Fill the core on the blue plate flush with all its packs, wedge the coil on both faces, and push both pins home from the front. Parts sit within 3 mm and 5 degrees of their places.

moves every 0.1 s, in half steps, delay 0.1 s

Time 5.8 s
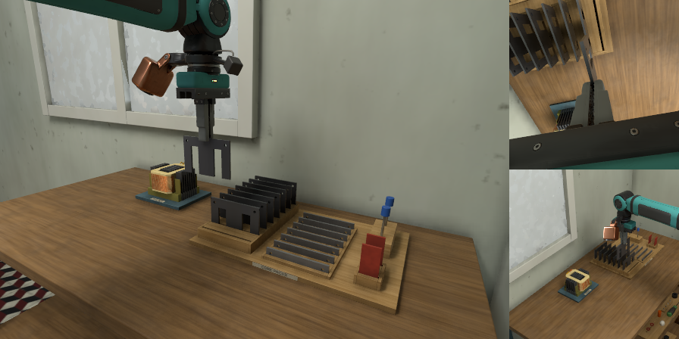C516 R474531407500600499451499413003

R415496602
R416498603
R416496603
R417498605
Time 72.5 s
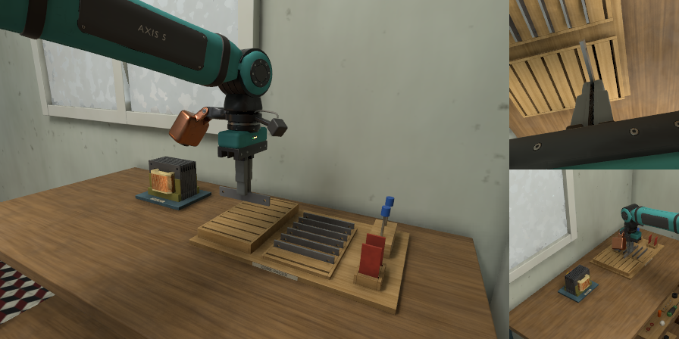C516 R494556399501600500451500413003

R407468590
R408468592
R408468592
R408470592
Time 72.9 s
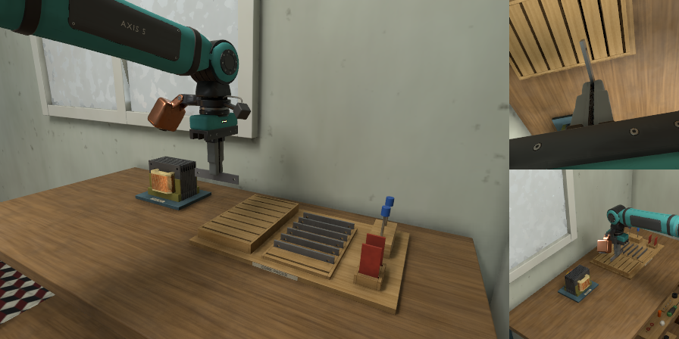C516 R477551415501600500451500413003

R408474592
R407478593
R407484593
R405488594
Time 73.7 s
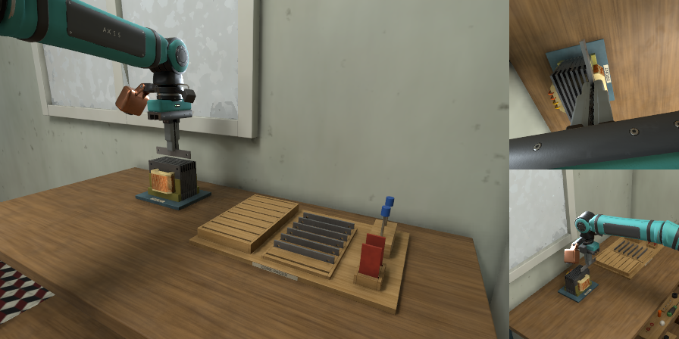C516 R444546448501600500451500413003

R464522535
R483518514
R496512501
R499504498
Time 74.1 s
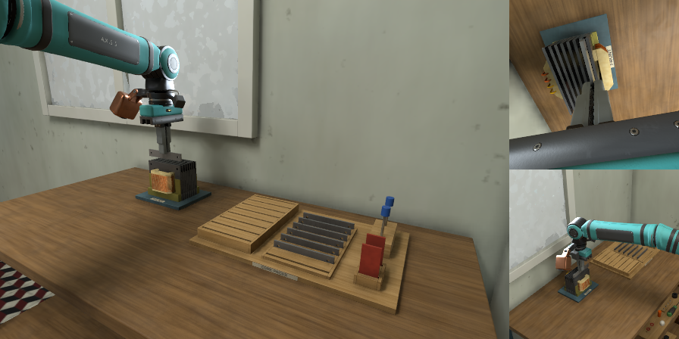C516 R438550455500600500451500413003

hold
hold
hold
R499504498
R499510498
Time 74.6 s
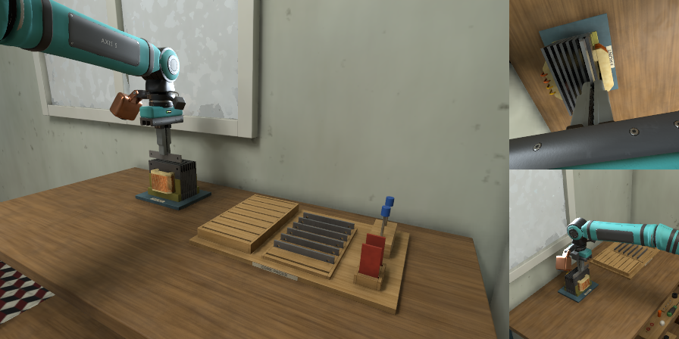C516 R438551455500600500451500413003

R499516498
R499518498
R499518498
R499516498
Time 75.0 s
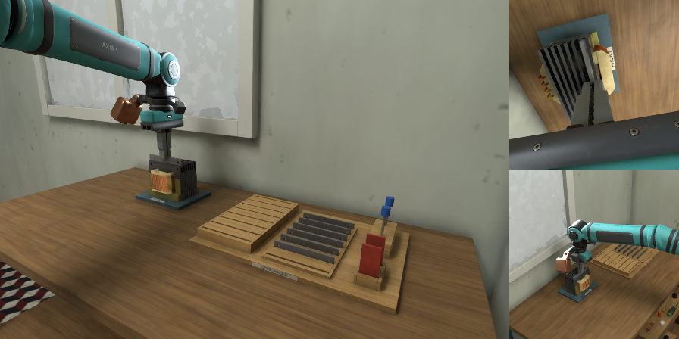C516 R438554455500600500451500413003

hold
R498502497
hold
hold
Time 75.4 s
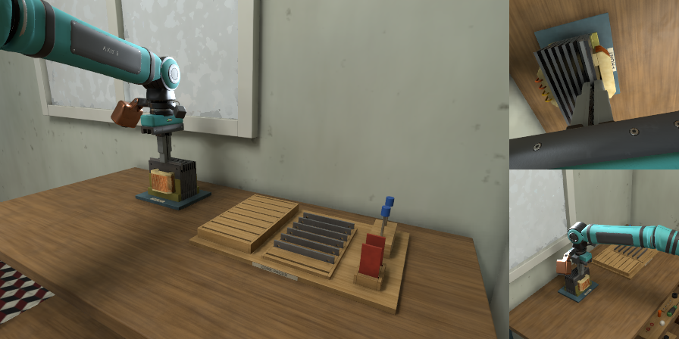C516 R438556455500600500451500413003

R499498498
hold
hold
R499496498500500500517
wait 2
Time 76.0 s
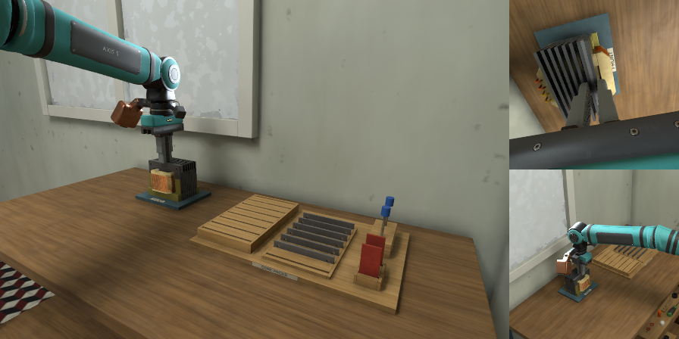C516 R438556455500600500451500413020

hold
R500492497
R504478492
R523472477
R548476454
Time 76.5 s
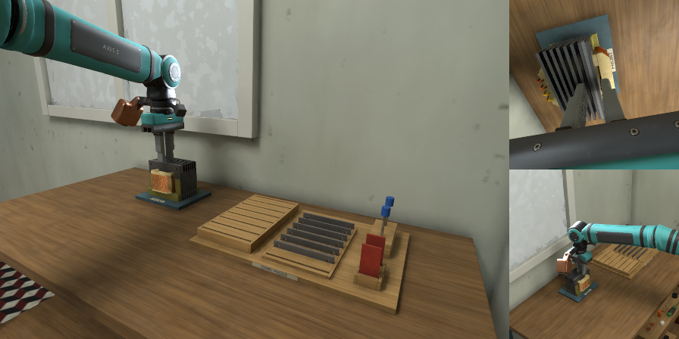C516 R439554454500600500451500413020

R572488432
R584498421
R589504418
R589510418
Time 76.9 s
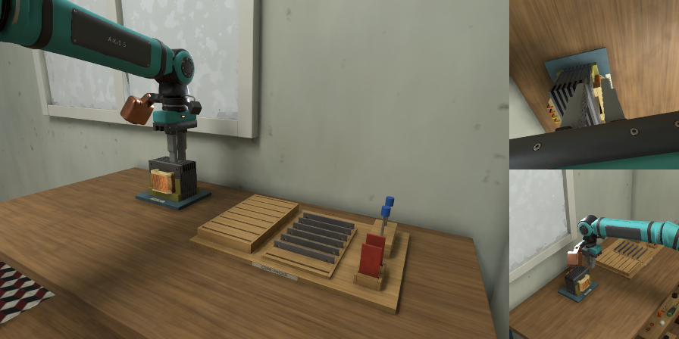C516 R452553443500600500451500413020

R589514418
R588516416
R588520416
R588520416
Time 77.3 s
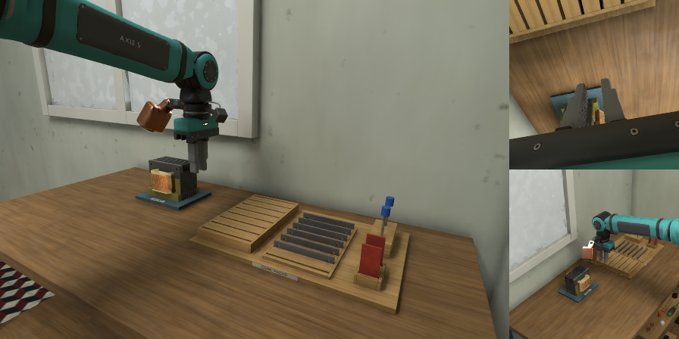C516 R468556428500600500451500413020

R589520418
R589518418
R589520418
R589520418
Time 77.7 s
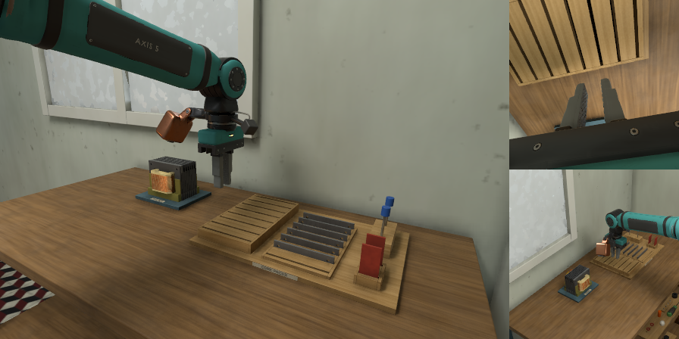C516 R484560414499600500451500413020

R589520418
R589520418
R587520419
R587520419
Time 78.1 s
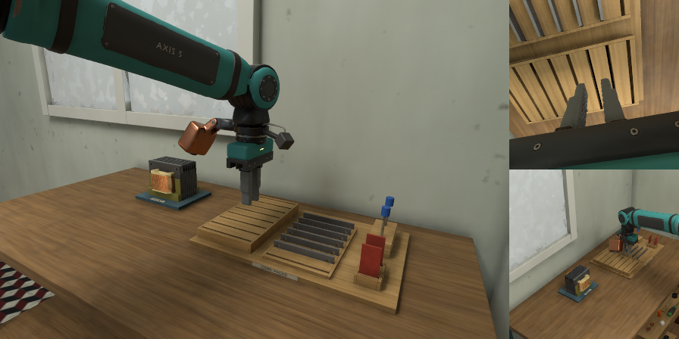C516 R501564399500600501451500413020

R587520419
R589520418
R580524426
R563530441
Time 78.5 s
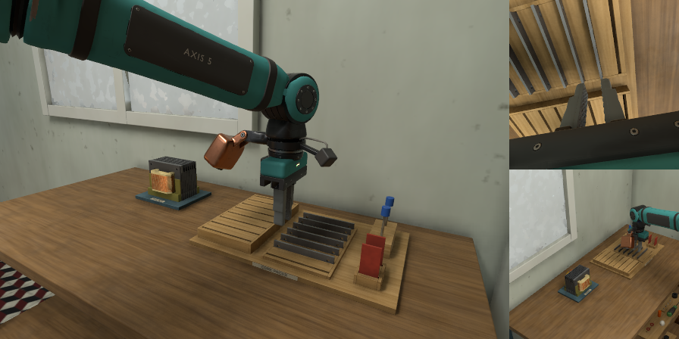C516 R517568385500600501451500413020

R541530461
R519526479
R505516494
R499506498
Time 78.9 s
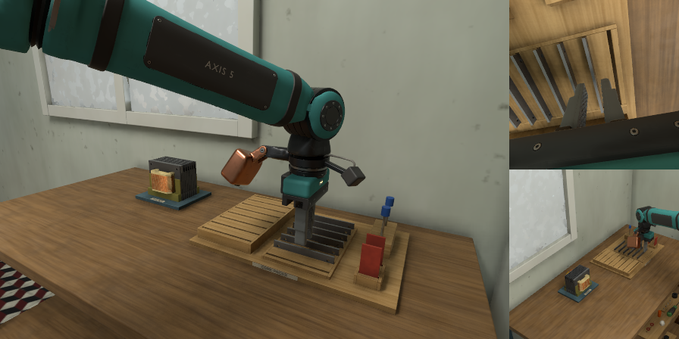C516 R524574379500600500451500413020

R497500500
hold
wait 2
R499504498
R499512498
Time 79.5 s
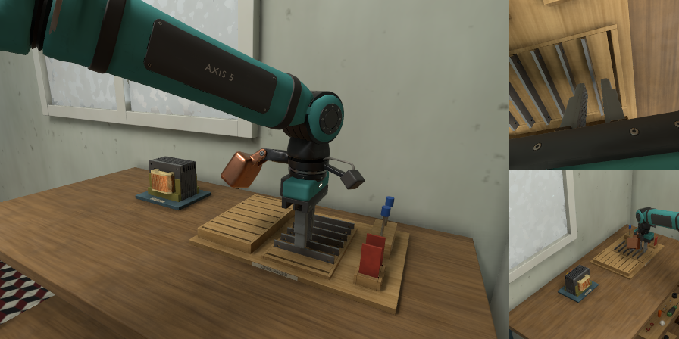C516 R524575379500600500451500413020

R499518498
R499518498
R499512498
hold
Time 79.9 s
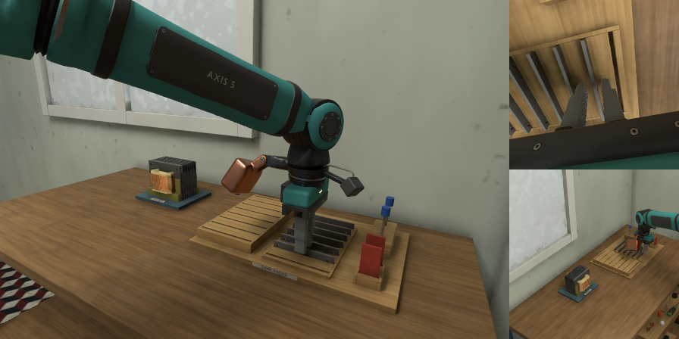C516 R525578379500600500451500413020

hold
R496496498500500500480
hold
hold
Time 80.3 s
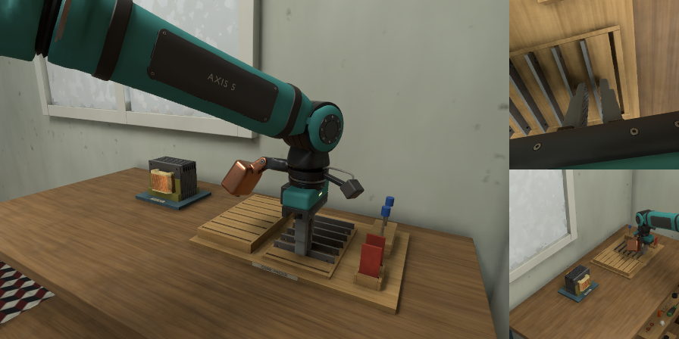C516 R525579379500600500451500413006

hold
R499494498
R499480498
R496460501
R482432513
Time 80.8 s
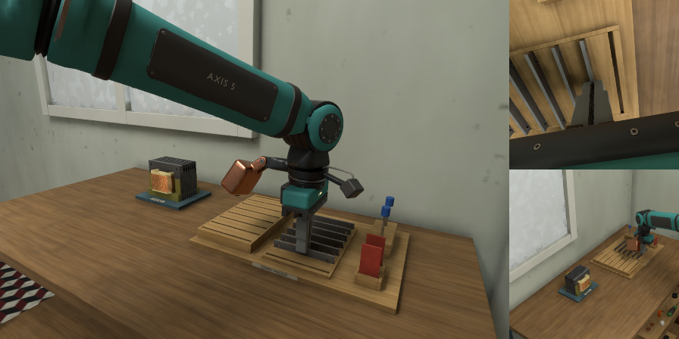C516 R525578379500600500451500413003

R465414530
R441420552
R422440570
R410458581
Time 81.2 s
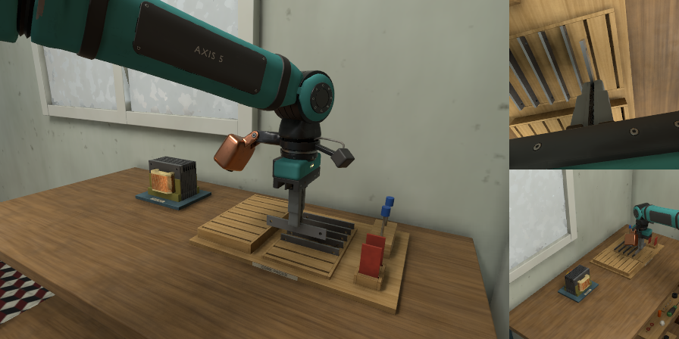C516 R519565383500600500451500413003

R405464584
R404466585
R404466585
R404468585
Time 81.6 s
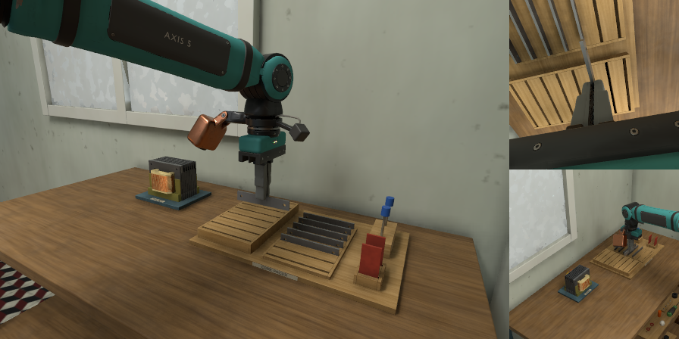C516 R503558398500600499451500413003

R404468585
R405468587
R405468587
R406468586
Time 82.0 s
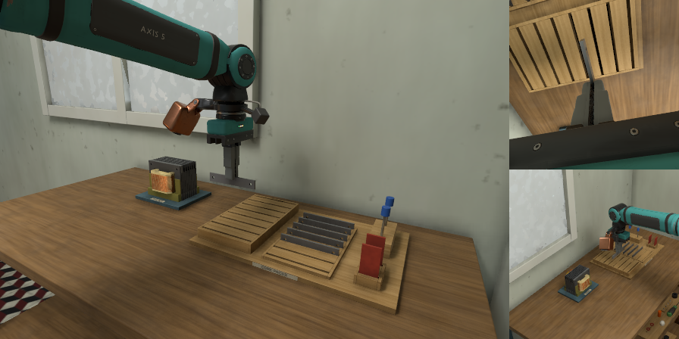C516 R486553414500600499451500413003

R405470587
R404474585
R402478586
R403484588
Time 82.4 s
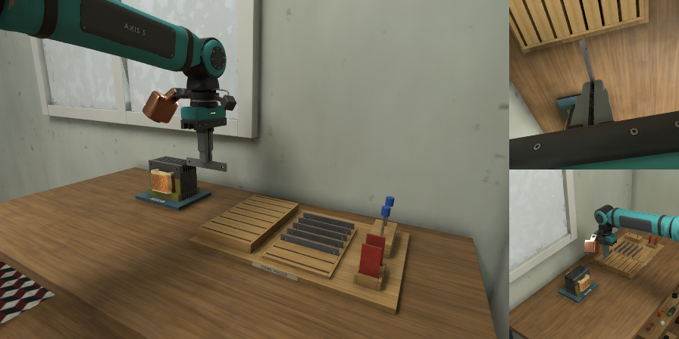C516 R469548429500600499451500413003

R403488588
R403494588
R405498584
R417510573
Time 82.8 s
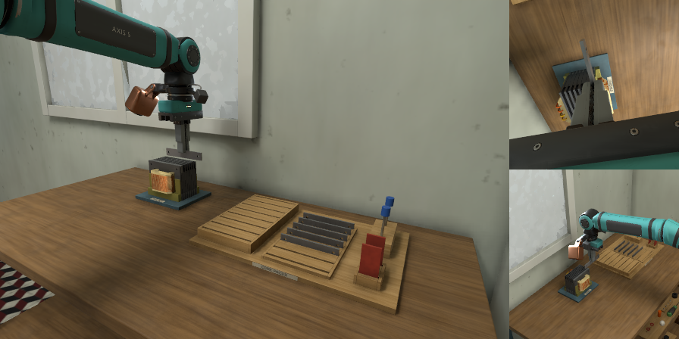C516 R452546445500600500451500413003

R436516558
R463522534
R483520514
hold
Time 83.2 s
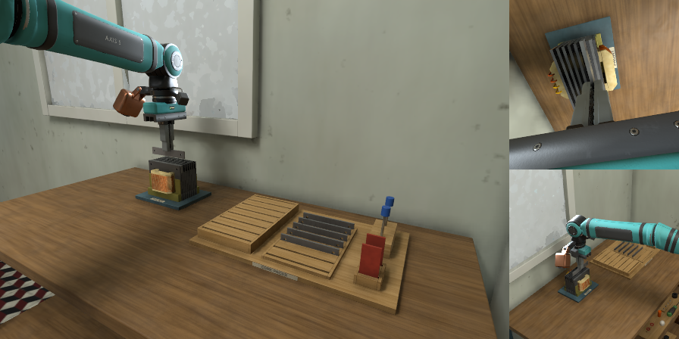C516 R439549456500600500451500413003

hold
hold
R499498498
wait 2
R499504498
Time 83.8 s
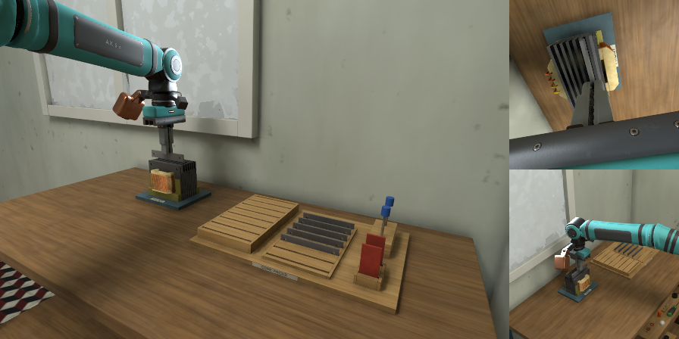C516 R439551457500600500451500413003

R499510498
R499516498
R499518498
R499518498
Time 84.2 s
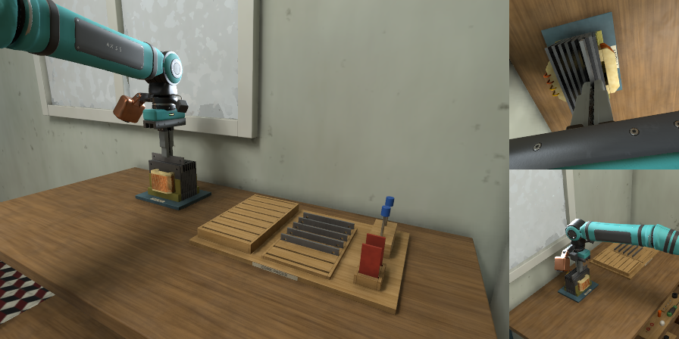C516 R439553457500600500451500413003

R498516497
hold
hold
hold
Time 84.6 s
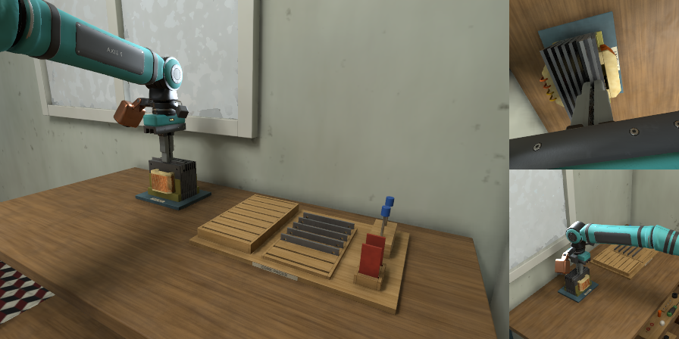C516 R439556457500600500451500413003

R499498498500500500517
hold
hold
hold
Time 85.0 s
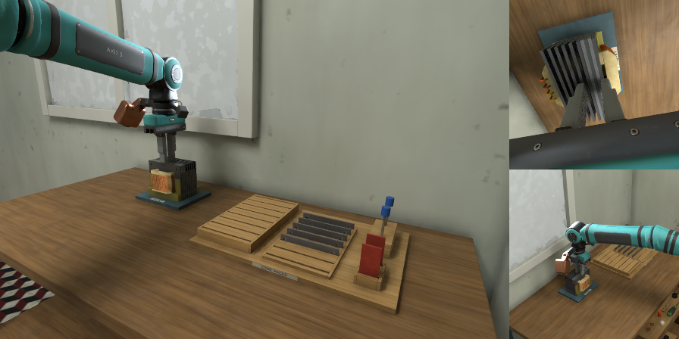C516 R439556457500600500451500413020

R499494498
R504482495
R514472485
R544472462
R573484436
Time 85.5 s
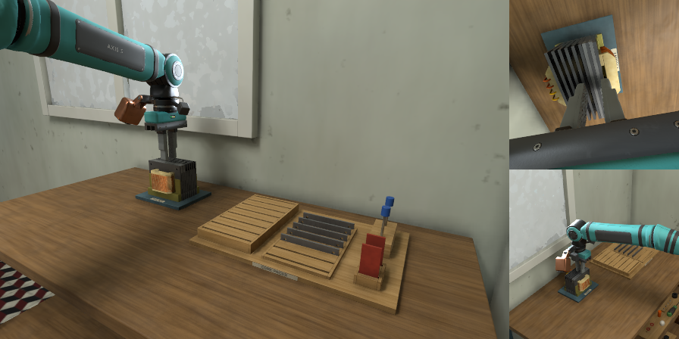C516 R441553455500600500451500413020

R594498421
R600506417
R602510416
R601514414
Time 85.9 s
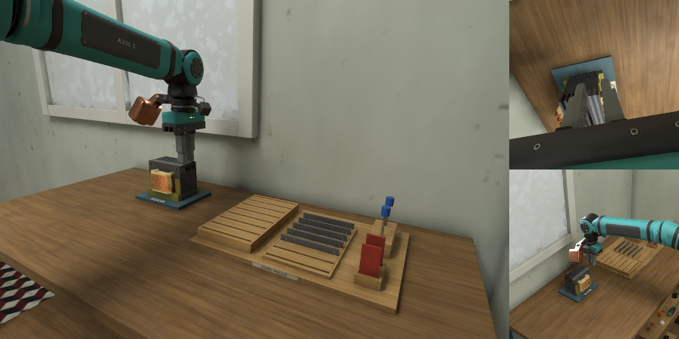C516 R458553442499600500451500413020

R599518415
R598522416
R599522415
R599522415
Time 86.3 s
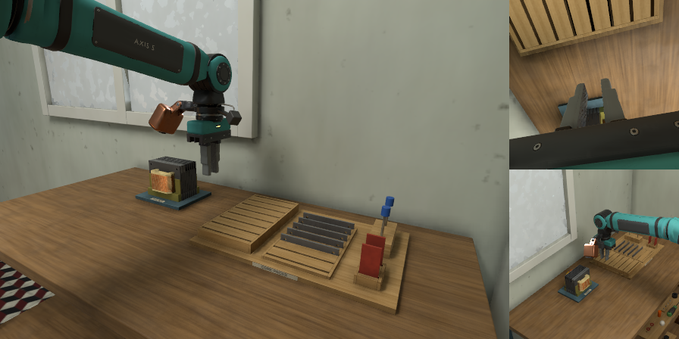C516 R476557427499600500451500413020

R600522417
R600522417
R600524417
R599522415
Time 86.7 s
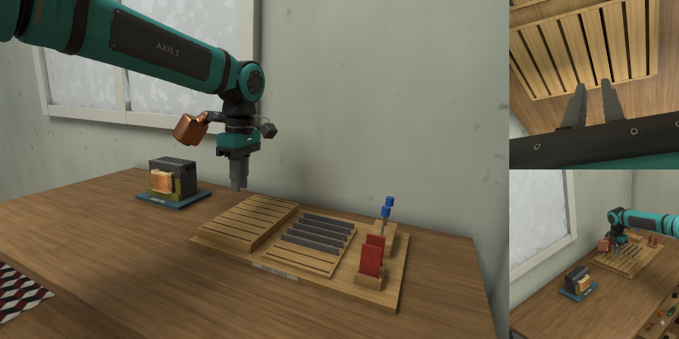C516 R494562413499600500451500413020

R600522417
R600522417
R600524417
R597524419
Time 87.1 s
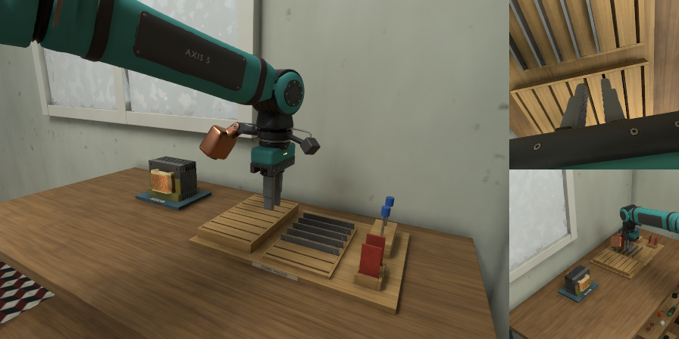C516 R513566398499600500451500413020

R584528431
R565532447
R537532469
R514522485
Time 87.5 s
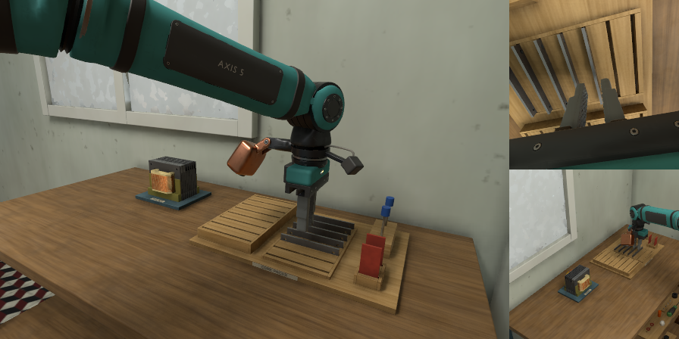C516 R527572386499600500451500413020

R501510494
hold
hold
hold
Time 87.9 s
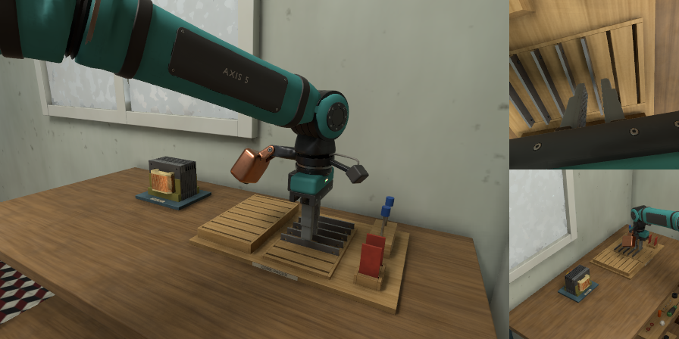C516 R528574385500600500451500413020

R497506500
R497514500
R499520498
R499518498
R499512498
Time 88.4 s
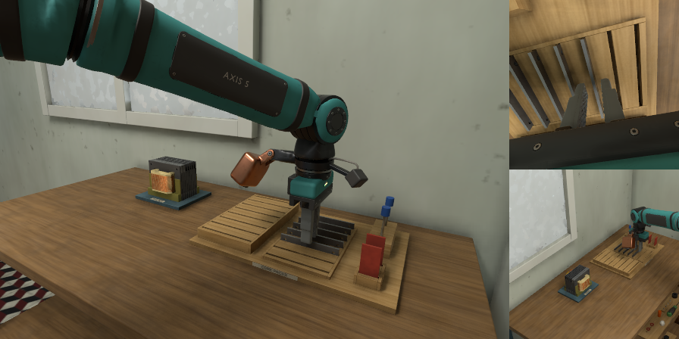C516 R528577386500600500451500413020

hold
hold
R499496498500500500480
hold
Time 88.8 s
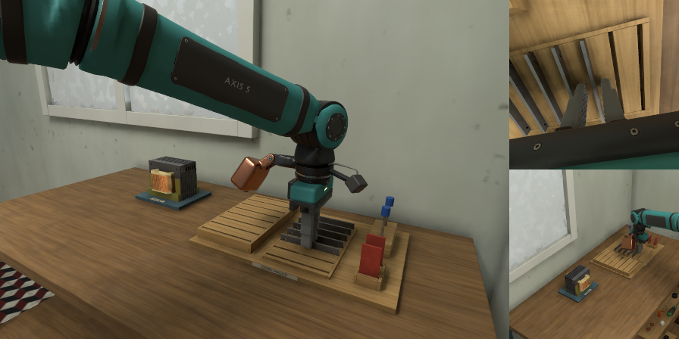C516 R528579386500600500451500413020

hold
hold
R497494500
R497480500
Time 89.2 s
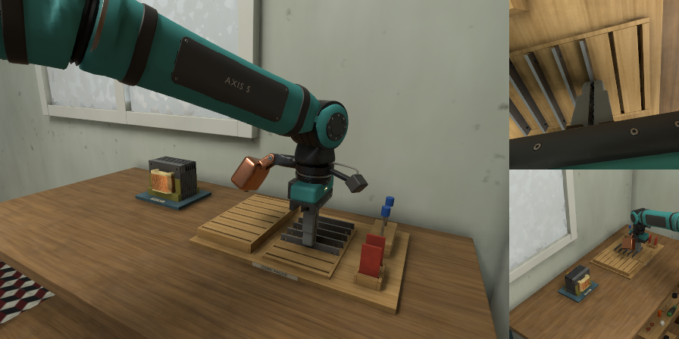C516 R528578386500600500451500413003

R496462501
R483432510
R464414525
R439418548
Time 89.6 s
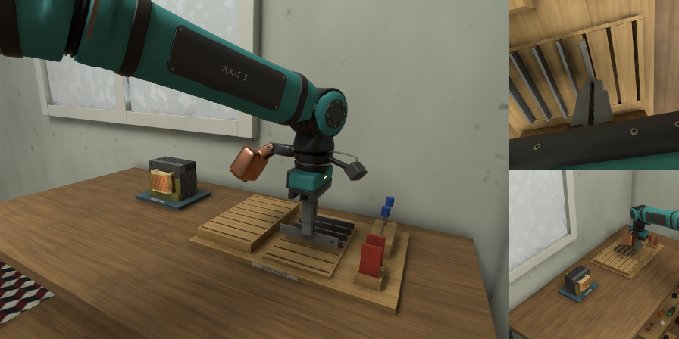C516 R527571387500600500451500413003

R419438565
R407458576
R402464579
R400466580
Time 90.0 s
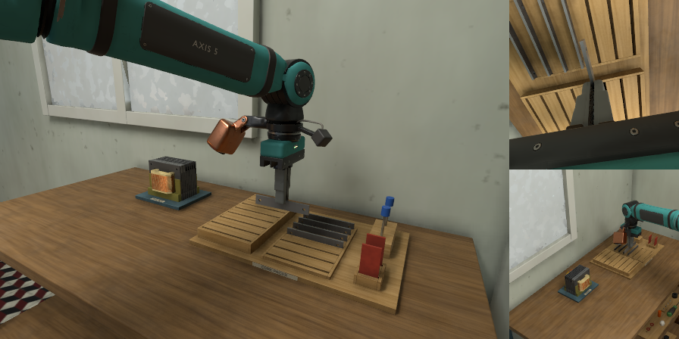C516 R513561398500600499451499413003

R400466580
R402468579
R402466579
R402466579
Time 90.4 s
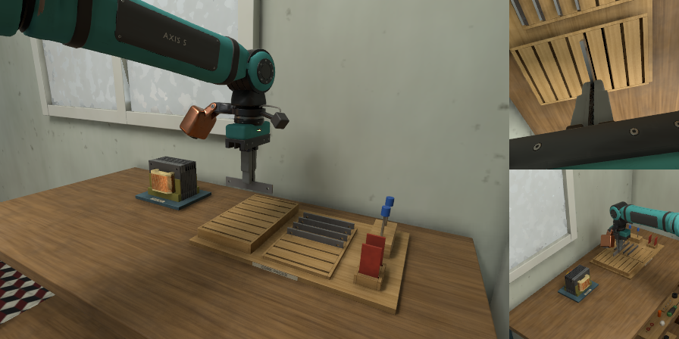C516 R495555413500600499451499413003

R400466580
R400468580
R400470580
R402474579
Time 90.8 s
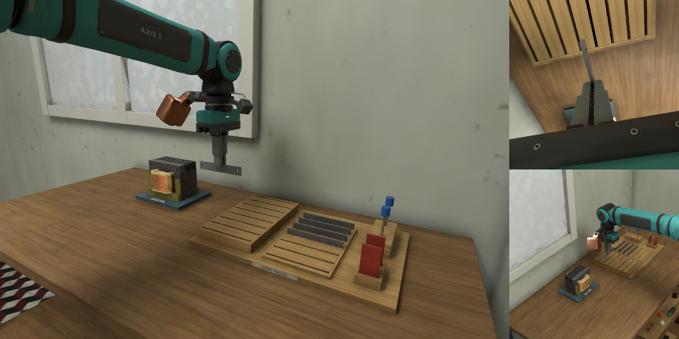C516 R478550427500600499451499413003

R400478580
R400484580
R400488583
R400494583
